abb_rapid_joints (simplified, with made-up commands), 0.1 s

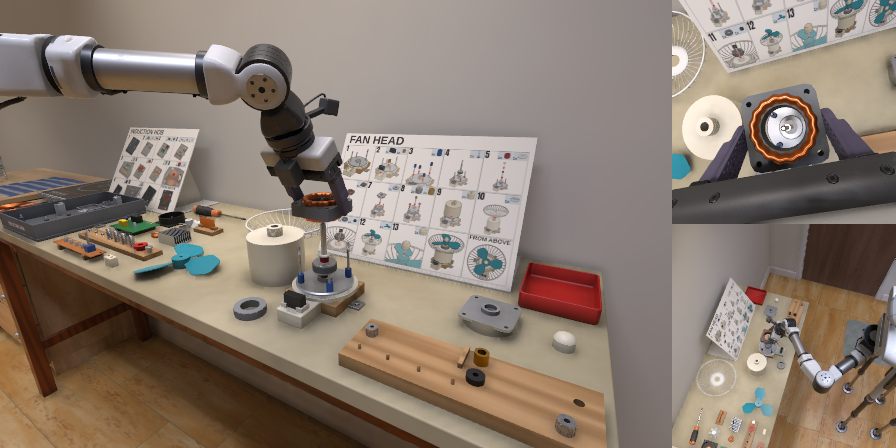R joints -61 99 91 115 108 69 -60, 796 24 979, 50 0 -86, 1 -100 0, 80. Torso joints 658. Base. Camera 314 -320 1140, 79 52 -32, 54 -84 -3
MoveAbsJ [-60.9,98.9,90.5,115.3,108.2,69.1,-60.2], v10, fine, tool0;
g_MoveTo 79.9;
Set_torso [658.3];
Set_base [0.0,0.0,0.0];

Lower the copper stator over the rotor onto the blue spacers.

MoveAbsJ [-60.8,96.6,93.8,116.0,112.4,67.4,-61.9], v200, fine, tool0;
g_MoveTo 69.9;
Set_base [0.1,-0.1,0.0];
